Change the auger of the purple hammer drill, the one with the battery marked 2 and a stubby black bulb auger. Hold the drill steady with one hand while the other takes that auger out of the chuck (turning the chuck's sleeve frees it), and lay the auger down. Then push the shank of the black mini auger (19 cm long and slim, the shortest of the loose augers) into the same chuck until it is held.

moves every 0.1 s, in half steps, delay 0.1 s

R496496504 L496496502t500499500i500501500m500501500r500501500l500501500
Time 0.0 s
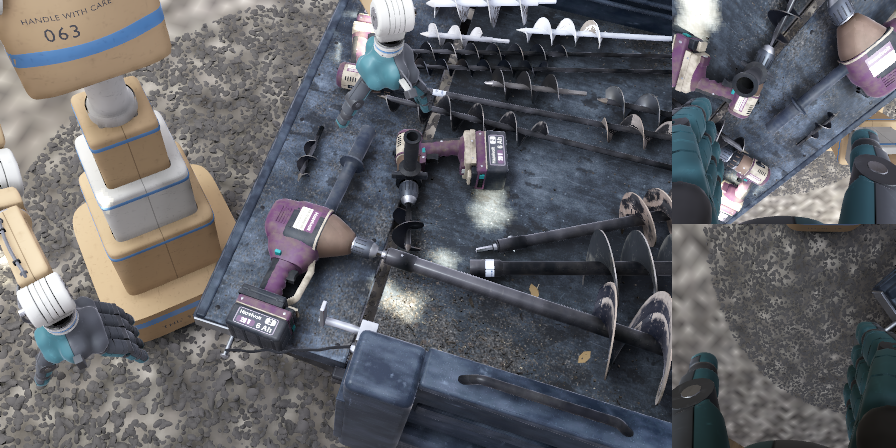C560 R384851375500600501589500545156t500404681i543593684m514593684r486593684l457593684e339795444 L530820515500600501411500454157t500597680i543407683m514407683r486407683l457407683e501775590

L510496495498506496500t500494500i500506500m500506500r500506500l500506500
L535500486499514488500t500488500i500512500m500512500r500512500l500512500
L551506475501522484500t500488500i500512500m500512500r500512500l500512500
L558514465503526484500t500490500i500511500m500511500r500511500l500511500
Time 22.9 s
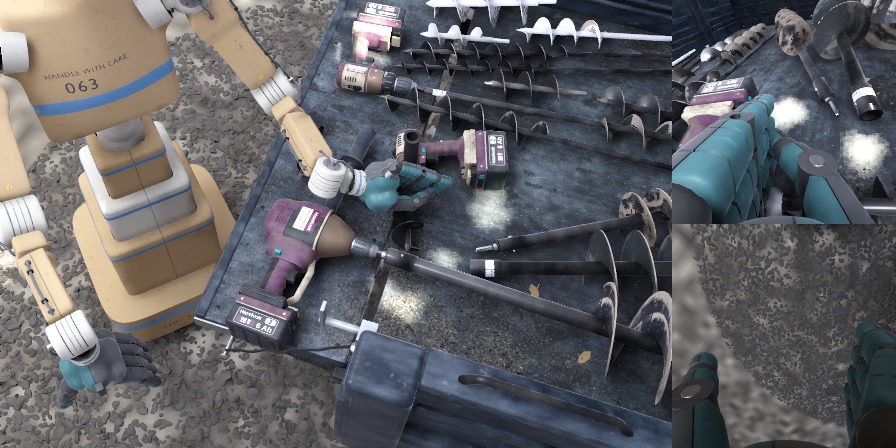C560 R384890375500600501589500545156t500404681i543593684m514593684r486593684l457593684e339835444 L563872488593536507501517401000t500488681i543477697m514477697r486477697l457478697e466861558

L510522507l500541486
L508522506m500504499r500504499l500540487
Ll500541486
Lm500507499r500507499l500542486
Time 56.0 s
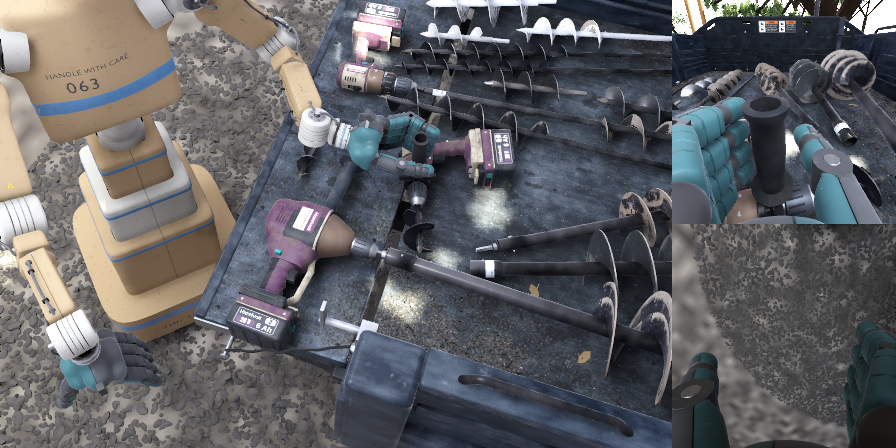C560 R384890375500600501589500545156t500404681i543593684m514593684r486593684l457593684e339835444 L557857504596510475475499403054t500526693i543447684m514447684r486447684l457447684e464858598

Lt500431471i500537510m500537510r500537510l500537510
Li500528504m500528504r500528504l500528504
Lt500442469i500530498m500530498r500531498l500531498
Lt500437466i500528498m500528498r500529498l500529498
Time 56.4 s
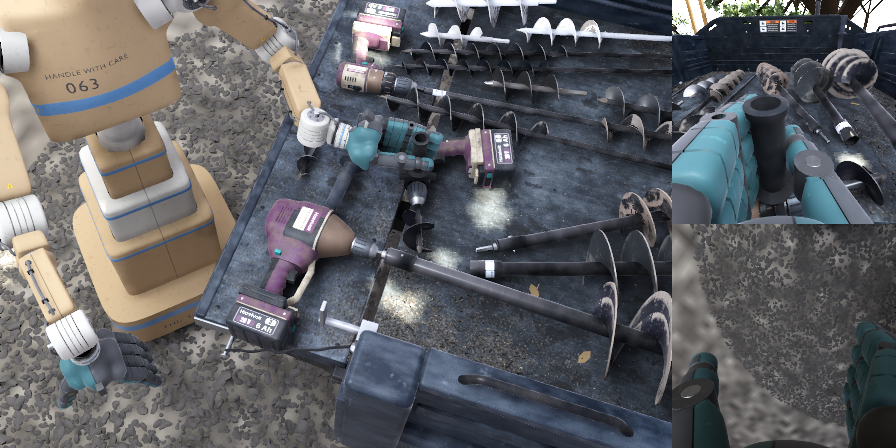C560 R384890375500600501589500545156t500404681i543593684m514593684r486593684l457593684e339835444 L556857504597510476476500403024t500510692i543460698m514460698r486460698l457460698e464859598

Lt500431459i500532497m500532497r500532497l500532497
Lt500428455i500532497m500532497r500532497l500532497
Lt500426453i500538495m500538495r500539495l500539495
Lt500426454i500541494m500541494r500542494l500542494
L500490498t500425452i500545493m500545493r500545493l500545493
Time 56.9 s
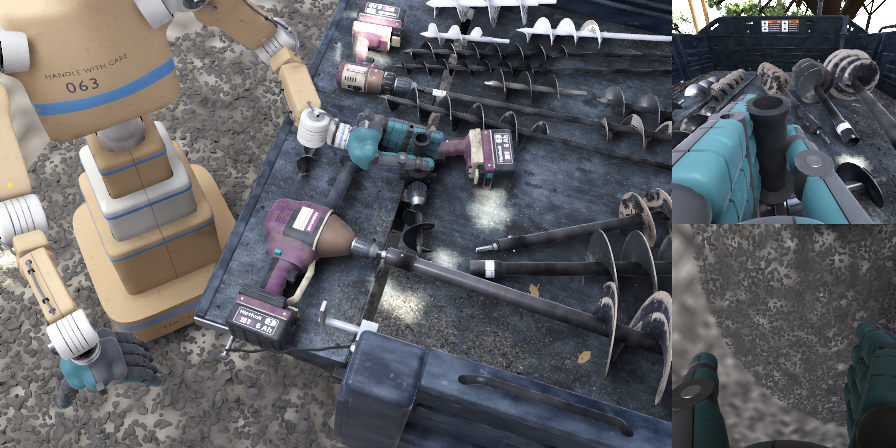C560 R384890376500600501589500545156t500404681i543593684m514593684r486593684l457593684e339835444 L556857504597510477477499403026t500510692i543459698m514459698r486459698l457459698e464859597

L500482498i500548492m500548492r500548492l500548492
L500470498t500424450i500550491m500550491r500551491l500551490
L498456498t500424451i500553489m500553489r500554489l500554489
L494444498t500422448i500555488m500555488r500555488l500555488
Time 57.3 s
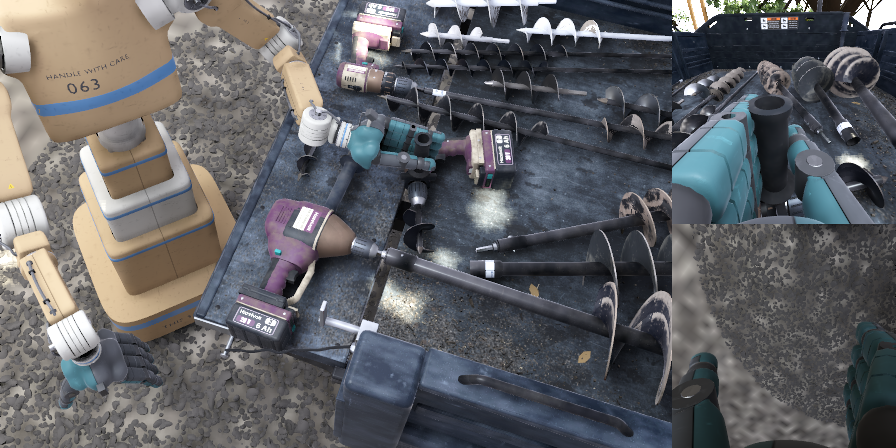C560 R385890375500600501589500545156t500404681i543593684m514593684r486593684l457593684e339835444 L558856504596513476476499403025t500513692i543462698m514462698r486462698l457462698e467856599

L490434497t500421449i500556487m500556487r500556487l500556487
L490432497t500419446i500557485m500557485r500558485l500558485
L492438498t500418447i500558484m500558484r500558484l500558484
L496454500t500416445i500560482m500560482r500560482l500560482
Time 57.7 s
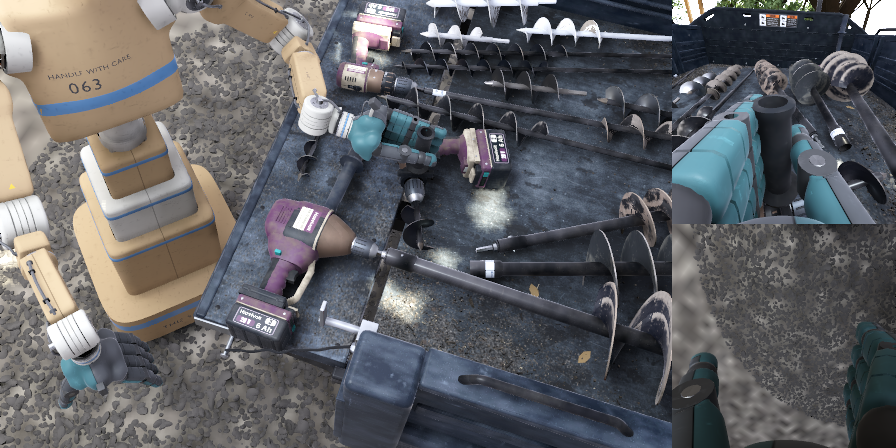C560 R384890375500600501589500545156t500404681i543593684m514593684r486593684l457593684e338836444 L557849504595516475476494403024t500516693i543467698m514467698r486467698l457467698e472852601

Li500561480m500561480r500562480l500562480
Lt500413443i500563479m500563479r500563479l500563479
Lt500413444i500563478m500563478r500562478l500562478
Lt500412443i500562477m500562477r500562478l500562478
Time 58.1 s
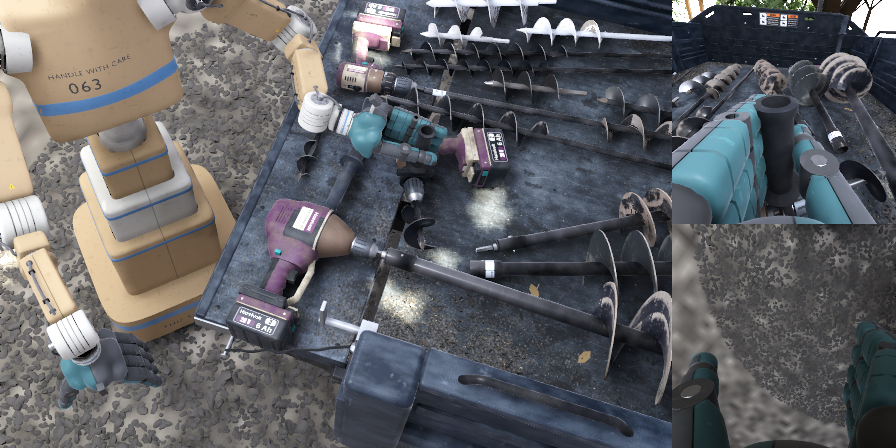C560 R385890375500600501589500545156t500404681i543593684m514593684r486593684l457593684e338836444 L557847504595517475476493403023t500519693i543471697m514471698r486471697l457471697e474850601

Lt500412444i500563477m500563477r500562477l500562477
Lt500411442i500561477r500561478l500561478
L498476504t500411444i500562476m500562477r500561477l500561477
Lt500410442m500562476r500561476
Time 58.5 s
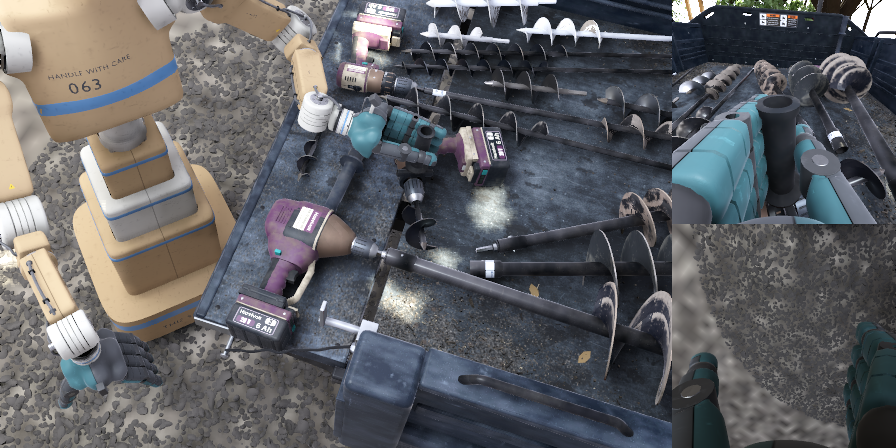C560 R384890375500600501589500545156t500404681i543593684m514593684r486593684l457593684e338836444 L557847504595516475476493403022t500521694i543473697m514473697r486473697l457473697e474850601

Lt500410444r500561476l500561476
Lt500409442r500561476l500561476
Lt500410444
Lt500409442
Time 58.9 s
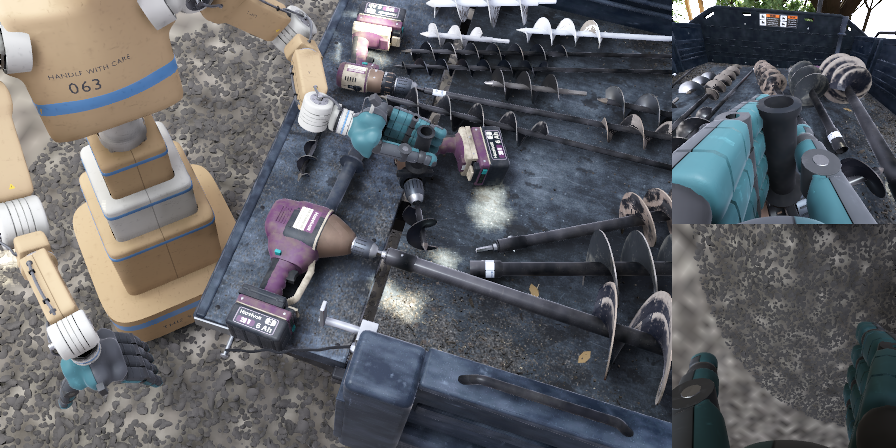C560 R385890375500600501589500545156t500404681i543593684m514593684r486593684l457593684e338836444 L557847504595516475475493403022t500522694i543475697m514475697r486475697l457475697e474850601

Lt500409444
Lt500408442
Lt500409444
L498470504509500486500t500408442
L496456502508502496500t500409444
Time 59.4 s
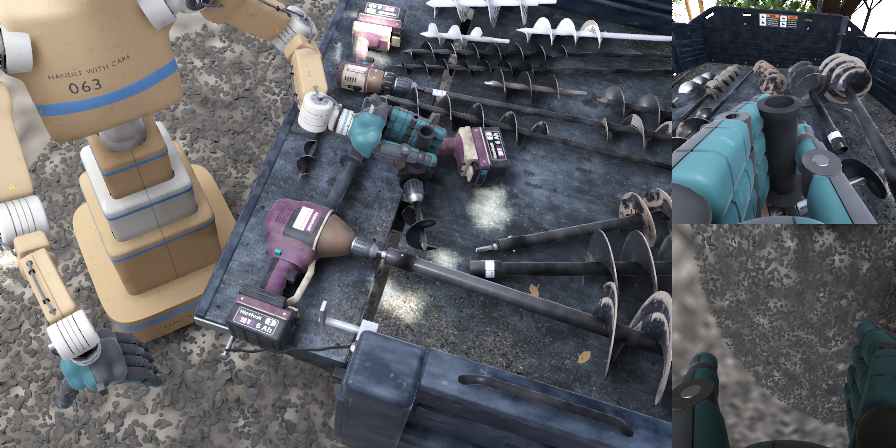C560 R385890375500600501589500545156t500404681i543593684m514593684r486593684l457593684e338836444 L557847504595516475475493403021t500523694i543476697m514476697r486476697l457476697e474850601

L490440495506504500500t500408442
L483428487504506498500t500409444
L473424475502506496500t500408442
L460420462500506498500t500409444
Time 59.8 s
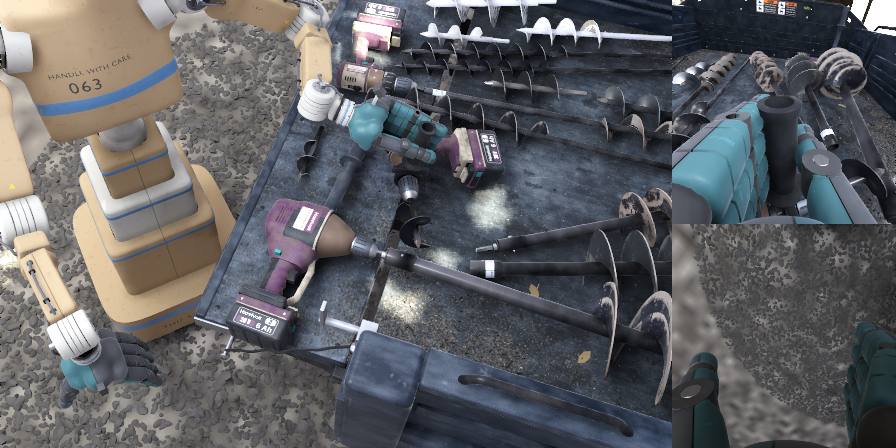C560 R385890375500600501589500545156t500404681i543593684m514593684r486593684l457593684e338836444 L555840502593525472474488404021t500523694i543476697m514476697r486476697l457476697e483840602

L448418453500508498500t500408442
L441416447500510498500t500409444
L441418447498510498500t500408442
L443422449498512498500t500409444
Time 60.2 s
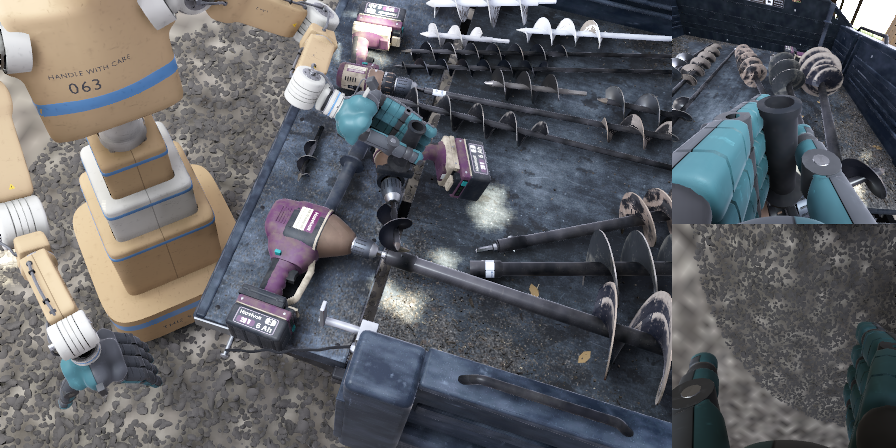C560 R384890375500600501589500545156t500404681i543593684m514593684r486593684l457593684e338836444 L543826490588532465470480407021t500523694i543476697m514476697r486476697l457476697e490838588

L454436464500510496500t500408442
L475456485t500409444
L494474502505502488500t500408442
Lt500409444
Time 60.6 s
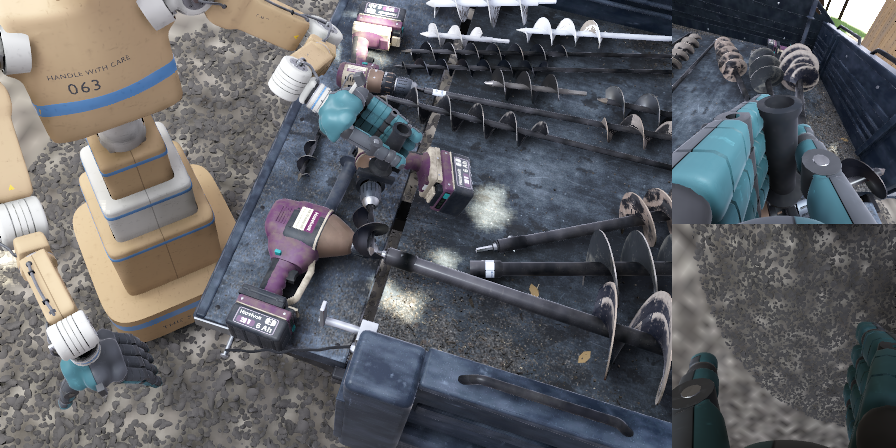C560 R384890375500600501589500545156t500404681i543593684m514593684r486593684l457593684e338836444 L536819483584535459466475409021t500523694i543476697m514476697r486476697l457476697e491838580

Lt500408442
Lt500409444
Lt500408442
L494478504t500409444
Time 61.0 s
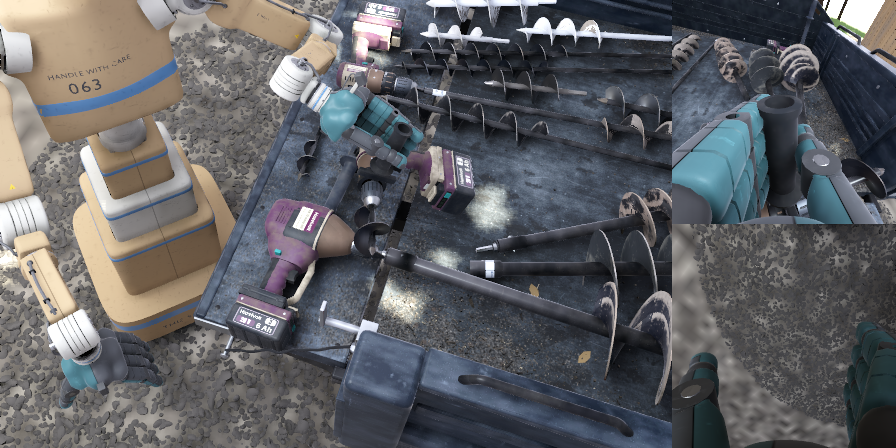C560 R385890375500600501589500545156t500404681i543593684m514593684r486593684l457593684e338836444 L537819483584534459466476409021t500523694i543476697m514476697r486476697l457476697e491838581

Lt500408442
Lt500409444
Lt500408442
Lt500409444
Lt500408442
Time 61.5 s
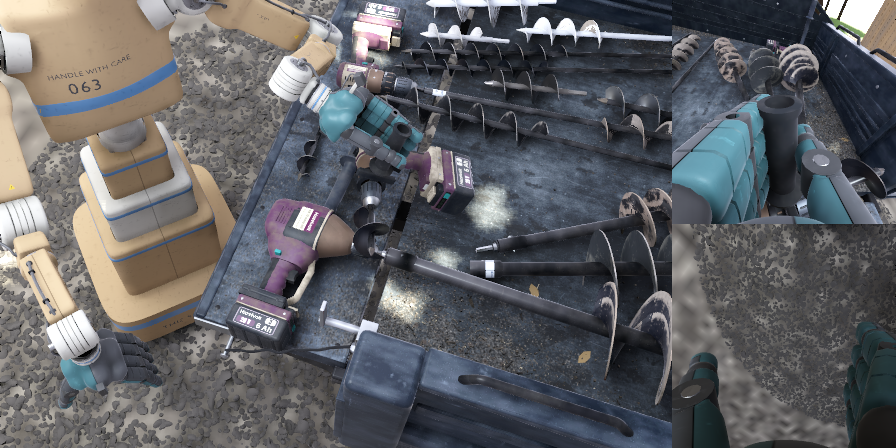C560 R384890375500600501589500545156t500404681i543593684m514593684r486593684l457593684e338836444 L536819483584534459466476409021t500523694i543476697m514476697r486476697l457476697e491838581

Lt500409444
Lt500408442
Lt500409444
Lt500408442
Lt500409444
Lt500408442
R496494504500502498500t500502500i500498500m500498500r500498500l500498500 Lt500409444
R498480506501510488500t500507500i500493500m500493500r500493500l500493500 L486470499502504494500t500408442
R498466508503518478500t500511500i500488500m500488500r500488500l500488500 L474460493500510500500t500409444
R498458508505522472500t500511500i500489500m500489500r500489500l500489500 L465450486500510502500t500408442
R498458508508524470500t500510499i500489500m500489500r500489500l500489500 L465446484500510498500t500409444
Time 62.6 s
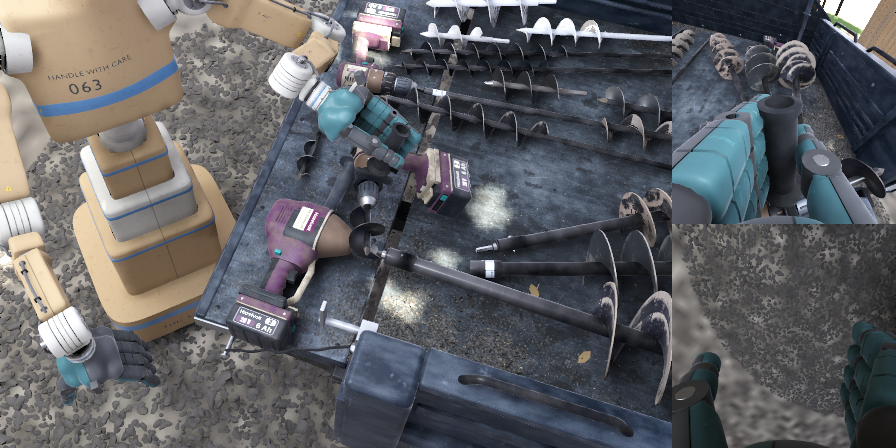C560 R385886376508600501592492539150t500410681i543586684m514586684r486586684l457586684e334838444 L534818482582537456464473411021t500523694i543476697m514476697r486476697l457476697e493834581

R500460508509524472500t500509499i500489500m500489500r500489500l500489500 L469448482500510496500t500408442
R503460510511524473500t500509499i500490499m500490499r500490499l500490499 L473448481500510496500t500409444
R507462512515524475500t500510499i500490499m500490499r500490499l500490499 L475448481502510496500t500408442
R505464512517522475500t500511500i500489500m500489500r500489500l500489500 L471448480502510494500t500409444
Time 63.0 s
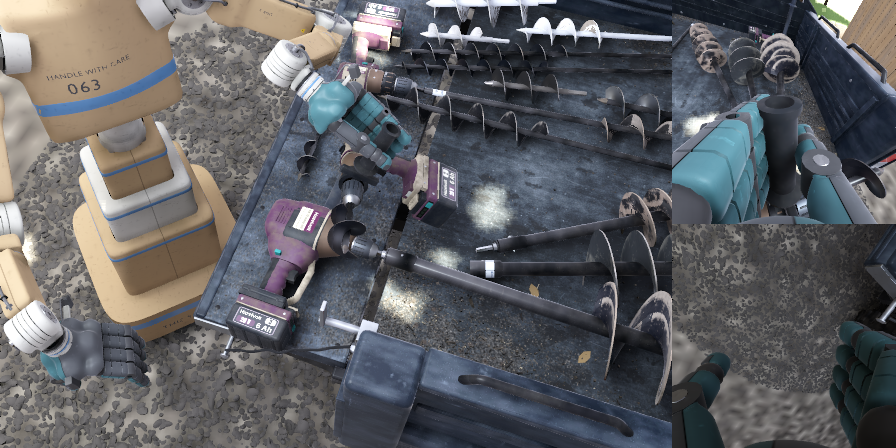C560 R386877378531595505593469518122t500423681i543571684m514571684r486571684l457571684e322839442 L527810476576540448458469415021t500523694i543476697m514476697r486476697l457476697e498827575

R505464512517522475500t500511500i500488500m500488500r500488500l500488500 L469450478500510494500t500408442
R505466512519522477500t500511500i500488500m500488500r500488500l500488500 L467452476500512494500t500409444
R507466512519522477500t500511500i500488500m500488500r500488500l500488500 L469452474500512494500t500408442
R509466515521520477500t500511500i500490500m500490500r500490500l500490500 L471454474502512492500t500409444
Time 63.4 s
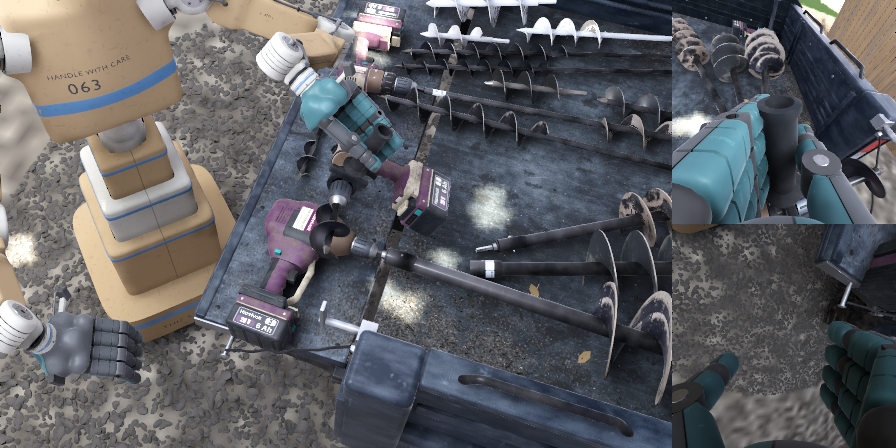C560 R389870380548587510588452496097t500434681i543557683m514557683r486557683l457557683e315838442 L521804470571541442452467418021t500523694i543476697m514476697r486476697l457476697e499826568

R509468515523520479500t500511500i500495500m500495500r500495500l500495500 L471456474501512490500t500408442
R511468515525520479500t500501500i500499500m500499500r500499500l500499500 L471460474501512490500t500409444
R513468517525518479500t500507500i500496500m500496500r500496500l500496500 L471462472501512490500t500408442
R513468517527516479500t500503500i500498500m500498500r500498500l500498500 L470464470501510490500t500409444
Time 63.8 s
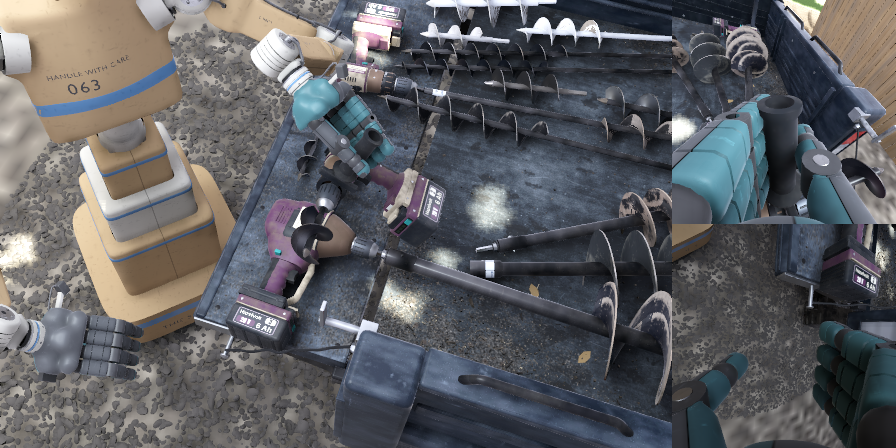C560 R393863383563576516577442473082t500442681i543550684m514550684r486550684l457550684e310838442 L516800463565541436445468423021t500523694i543476697m514476697r486476697l457476697e497829559

R513470517527516481500t500504500 L470466470501508488500t500408442
R513472517529516483500t500501500i500499500m500499500r500499500l500499500 L470468470501508488500t500409444
R515472519529516483500t500508499i500496500m500496500r500496500l500496500 L470470470501508488500t500408442
R515472519529516483500t500501500i500499500m500499500r500499500l500499500 L470472470501508488500t500409444
